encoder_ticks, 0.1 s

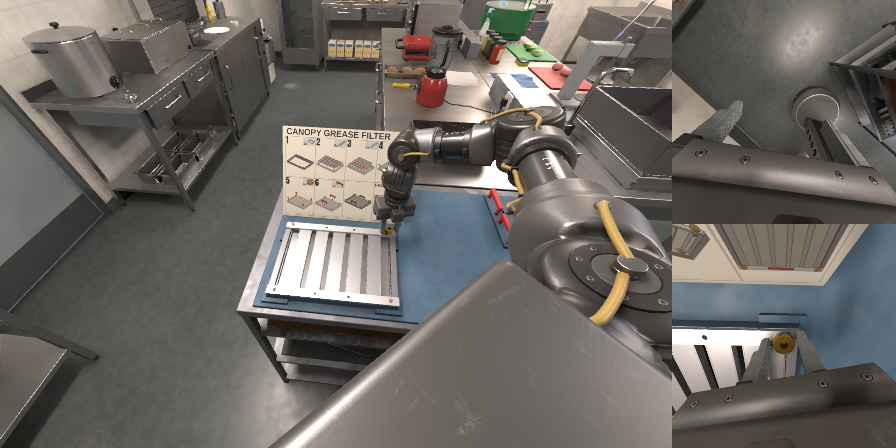R joints 79 62 -102 89 -68 -5 -37, 468 -499 66, -1 -1 -100, -45 -89 1, 36. L joints -28 125 23 116 -67 23 136, 418 475 325, 0 0 -100, 0 -100 0, 110. Torso joints 905. Base. Head -35 48. Camera 115 -45 699, 55 -38 -74, -57 -82 0
2942,2750,883,3058,1276,1990,1632,36,1728,3467,2311,3366,1281,2306,3592,110,905,0,0,2048,1649,2594

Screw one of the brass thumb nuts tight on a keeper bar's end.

2965,2748,846,3062,1294,1997,1303,36,1728,3467,2311,3366,1281,2307,3591,110,905,0,0,2048,1650,2594
